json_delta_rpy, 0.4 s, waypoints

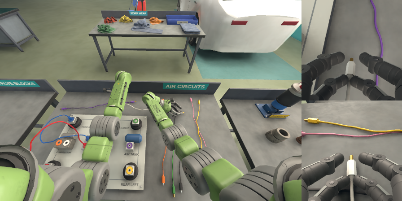R 564 -188 33, -2 -87 -50, -100 2 0, 19, tips 18 -18 147, 18 18 147, -18 9 146, -18 -10 147. L 585 294 72, -8 45 -89, 99 16 0, 19, tips 18 17 147, 18 -18 147, -18 -12 147, -18 5 144. Base. Camera 111 4 713, 63 2 -78, 3 -100 0

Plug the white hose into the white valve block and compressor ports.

{"right": {"position": {"x": 31.1, "y": 5.1, "z": 17.7}, "rotation": {"roll": 3.7, "pitch": 0.1, "yaw": 6.8}, "grip": 0.16, "thumb": {"thumb_x": 0.0, "thumb_y": 0.2, "thumb_z": -0.4}, "index": {"index_x": 0.0, "index_y": 0.3, "index_z": 0.1}, "middle": {"middle_x": 0.0, "middle_y": -10.8, "middle_z": -4.5}, "ring": {"ring_x": 0.0, "ring_y": 11.2, "ring_z": -4.9}}, "left": {"position": {"x": 21.4, "y": 3.0, "z": 4.5}, "rotation": {"roll": 0.0, "pitch": -0.1, "yaw": 0.0}, "thumb": {"thumb_x": 0.0, "thumb_y": 0.1, "thumb_z": 0.0}, "index": {"index_x": 0.0, "index_y": -0.1, "index_z": 0.0}, "middle": {"middle_x": 0.0, "middle_y": 13.5, "middle_z": -5.6}, "ring": {"ring_x": 0.0, "ring_y": -15.7, "ring_z": -8.3}}, "base": {"forward": -0.1, "left": -0.2, "turn_left": 0.0}}
